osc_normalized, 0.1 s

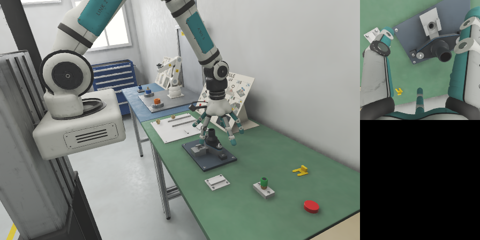R 522 47 114, 0 0 -100, 97 26 0, 158, tips 0 -90 147, 111 -36 131, 53 73 146, -53 73 147, -113 -37 129. Base. Camera 161 -628 515, 27 88 -40, 94 -33 -11

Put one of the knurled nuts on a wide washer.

[-0.001, 0.009, 0.006, 0.000, 0.000, 0.000, -1.00, 0.000, 0.031, -0.001, 0.000, 0.000, 0.000, -0.008, -0.015, 0.001, 0.006, -0.003, 0.004, 0.000, 0.000, 0.000, 0.000, 0.000, 0.000]
